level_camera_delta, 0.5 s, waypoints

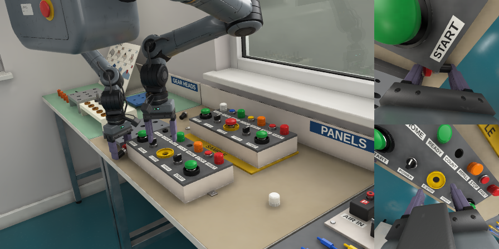R -127 475 1085, 0 100 -1, 99 0 -13, 67. L -303 588 1243, 0 100 0, -62 0 -78, 61. Base. Camera 601, -4 37 93, 100 10 0

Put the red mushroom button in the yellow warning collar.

R500500500500500500500 L500502503500518500511
